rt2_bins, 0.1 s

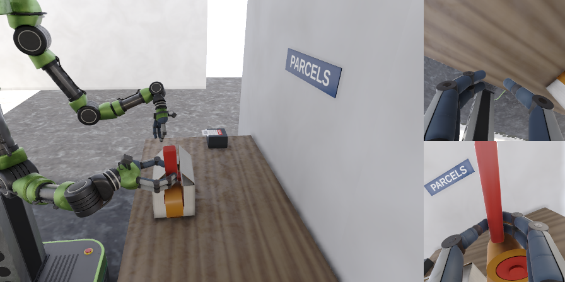R 639 -417 310, 100 0 -1, 0 -94 -34, 16, tips 0 -15 145, 12 18 146, -12 18 146. L 576 224 128, -12 -7 -99, 40 -92 1, 31, tips 0 25 146, 12 -23 147, -12 -23 147. Base. Camera 651 -1118 744, 13 89 -43, 99 -13 3

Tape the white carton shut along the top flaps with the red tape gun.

0 128 123 117 146 130 127 253 128 128 128 128 128 128 128 128 128 134 127 130 134 114 112 135 128 128 128 128 128 128 128 128 128 128 128 128
